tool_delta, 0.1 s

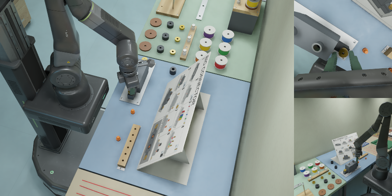R -66 1116 796, 2 100 6, 32 5 -95, 31. Base. Camera 1188, 0 83 56, 100 0 0

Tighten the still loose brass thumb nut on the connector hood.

R500500500500500443500
